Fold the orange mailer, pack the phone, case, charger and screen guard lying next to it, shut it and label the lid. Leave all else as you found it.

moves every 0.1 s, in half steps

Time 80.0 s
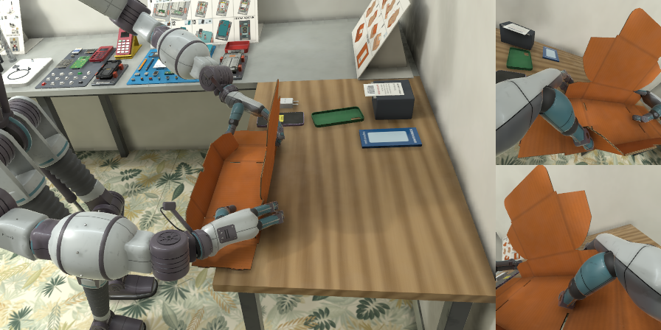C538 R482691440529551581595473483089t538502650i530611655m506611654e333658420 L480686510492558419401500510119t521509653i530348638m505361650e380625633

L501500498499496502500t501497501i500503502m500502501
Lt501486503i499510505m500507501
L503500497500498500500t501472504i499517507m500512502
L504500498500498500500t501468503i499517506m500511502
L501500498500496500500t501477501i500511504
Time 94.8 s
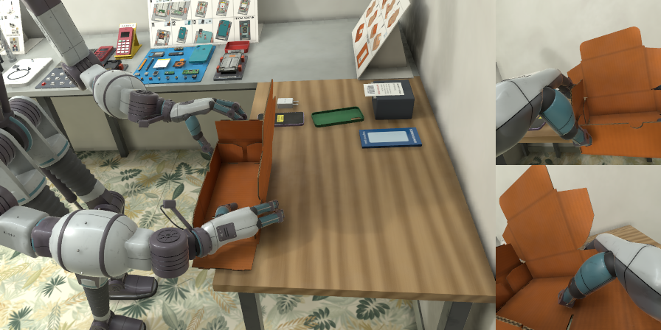C538 R483691442532551580594471481087t540503650i529611654m506611654e332658422 L465673498561574471421558479102t520504653i530382655m506382654e338656597

Lt502497501
Rt477489498 Lt502497501
L504502498t502497501
L504502495501506498500t502496500
R496528505497504495500 L504500490504520498500
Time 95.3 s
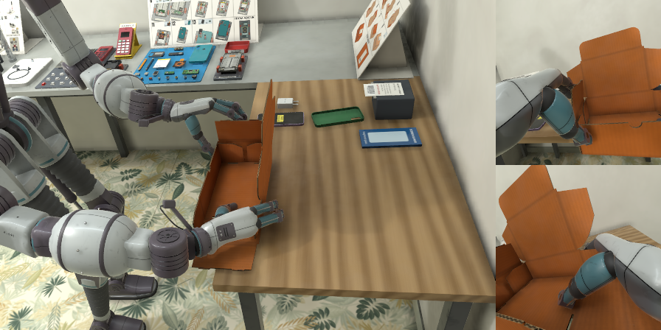C538 R483691442532551580594471481087t539503650i529610654m506611654e332659422 L465673498561573470421558481100t521503653i530382655m506382654e338655598

R495526503i500500501 L506502487507532498500
R495526503495506493500 L507502485507538501500
L507504485509538505500t501499501
Ri501499500 L509504484508538509500t500499501e592448577
R496528505 L510506482507536514500e606440573
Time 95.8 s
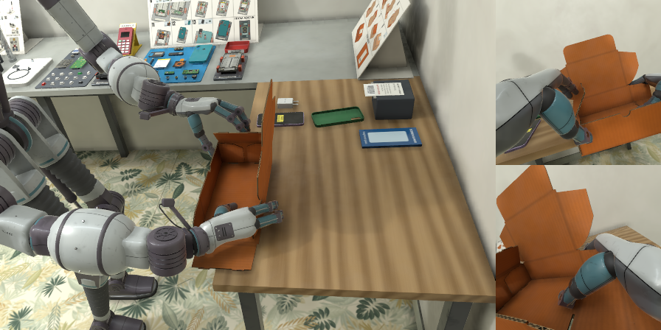C538 R482691442534551579593471478088t539503650i530611655m506611654e331659423 L466673494549577459418557508099t523501654i529381655m506382654e354647614

L512508484510534519500t499500500e615432566
R495528506495502493500 L512512484510532525500i501500500e621428552
L514512483512526529500e625426539
Rt480489498 L513516485515520532500
Rt476490497i499500499 L513518488515516534500
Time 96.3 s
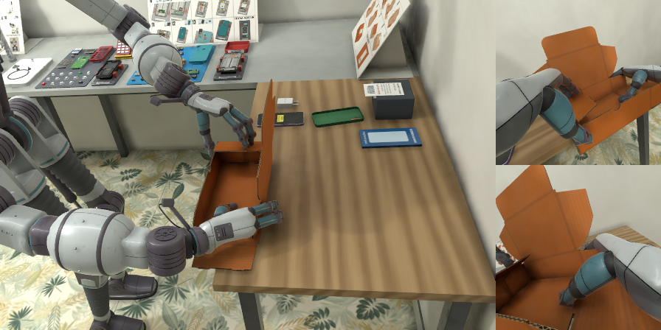C538 R482691442534551579593472477087t539504651i531611655m506611654e330659423 L467675490524587458414539532100t522502653i530381655m506381654e382631625

Rt478489497 L515522492515510537500
Rt478490497 L515522492517506538500t500501500m500501501
Rt480490498 L515522495520500538500
Rt477489498 L514522499518494537500e569466472
L513524503515488537500t499500500e555478471
